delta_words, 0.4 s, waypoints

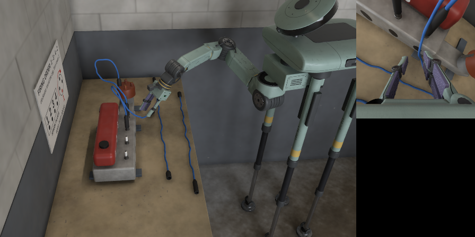R -134 975 1365, -53 83 -17, -57 -20 80, 37. Base. Camera 1091, 1 60 80, 100 -2 0

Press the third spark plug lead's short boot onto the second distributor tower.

R right 12 down 16 away 76 tipaway 9 ccw 16 tipright 18 B500500500
